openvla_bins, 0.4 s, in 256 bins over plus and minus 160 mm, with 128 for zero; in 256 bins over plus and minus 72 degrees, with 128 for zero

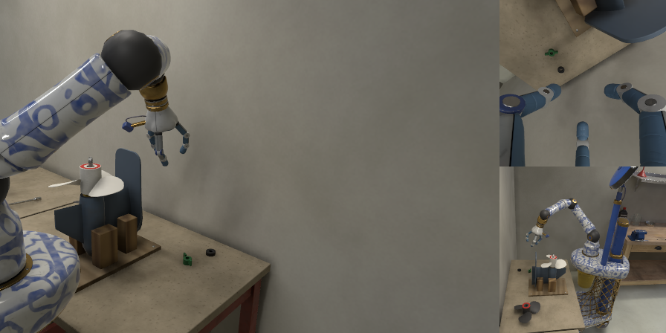R -236 -38 1074, 6 81 58, 7 -58 81, 65, tips 0 -41 147, 35 20 147, -35 20 147. Base. Camera 635, 9 -95 -29

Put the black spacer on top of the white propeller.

171 183 158 127 129 125 118 128 128 128 128 128 128 128 128 128 128 128 128
